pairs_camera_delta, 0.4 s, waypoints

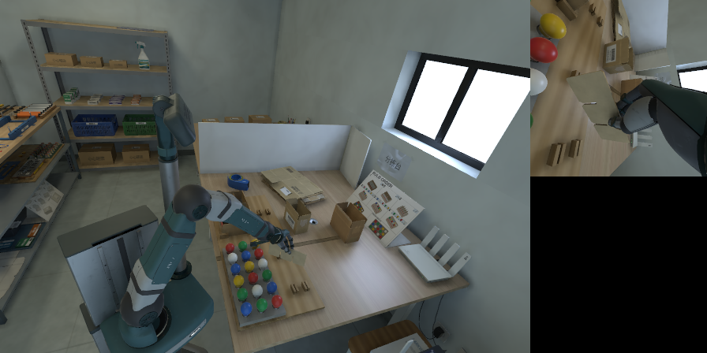R 107 323 1117, 42 84 34, 32 -49 81, 0, tips 15 40 124, 24 53 125, 6 53 125. Base. Camera 1761, 10 -86 -51

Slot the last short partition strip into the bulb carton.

position x=+0 y=+0 z=+0 rotation rx=-0.1 ry=+0.1 rz=+0.0 thumb thumb_x=+2 thumb_y=+10 thumb_z=-3 index index_x=-1 index_y=-5 index_z=-2 middle middle_x=+0 middle_y=-5 middle_z=-3 | base forward=+0 left=+0 turn_left=+13.8
